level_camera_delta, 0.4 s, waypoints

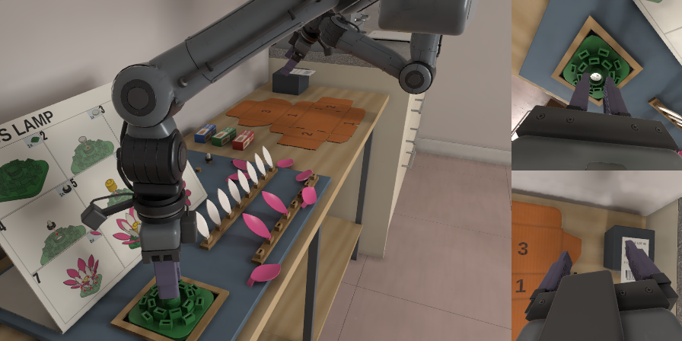R 113 379 1567, -48 79 39, 20 -33 92, 94. L -129 446 504, 0 100 0, -9 0 100, 26. Base. Camera 512, 0 46 89, 100 0 0

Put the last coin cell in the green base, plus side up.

R500500500 L506486559500540498504 B500500500
